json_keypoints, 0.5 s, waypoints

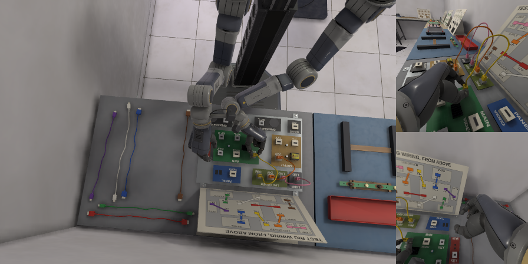R 537 -260 241, 13 36 -92, 94 -34 0, 17, tips 15 24 124, 15 69 125, 6 43 74, -10 40 66, -22 39 60. L 504 -68 57, 68 5 -73, -7 -99 -13, 3, tips 16 -34 124, 16 -58 126, 7 -45 62, -10 -43 56, -22 -42 51. Base. Camera 705 -313 1206, -24 0 -97, -3 100 1
{"right": {"points": [521.4, -303.3, 351.9, 519.7, -254.2, 240.9, 554.8, -266.8, 241.0], "thumb": [15.4, 24.1, 124.3], "index": [15.2, 69.4, 125.3], "middle": [6.3, 43.2, 74.0], "ring": [-9.9, 40.0, 65.7], "little": [-21.5, 38.6, 59.7]}, "left": {"points": [422.4, -74.3, 144.1, 503.7, -79.4, 55.3, 505.2, -56.7, 58.3], "thumb": [16.4, -33.8, 123.8], "index": [15.7, -58.0, 126.0], "middle": [6.8, -45.5, 62.3], "ring": [-10.3, -43.3, 55.8], "little": [-22.1, -41.6, 50.6]}, "base": [0.0, 0.0, 0.000]}

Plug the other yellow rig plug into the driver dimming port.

{"right": {"points": [521.4, -303.4, 351.9, 519.8, -254.3, 240.8, 554.8, -266.8, 241.0], "thumb": [15.6, 23.8, 124.2], "index": [15.2, 69.5, 125.0], "middle": [6.4, 43.4, 73.6], "ring": [-9.9, 39.9, 65.7], "little": [-21.0, 38.6, 59.2]}, "left": {"points": [421.8, -77.8, 139.1, 503.5, -81.6, 50.8, 504.9, -61.8, 53.4], "thumb": [16.2, -43.9, 120.9], "index": [17.7, -45.7, 122.1], "middle": [6.7, -45.5, 62.3], "ring": [-10.4, -43.5, 55.6], "little": [-21.7, -41.6, 50.5]}, "base": [-0.2, 0.1, 0.000]}
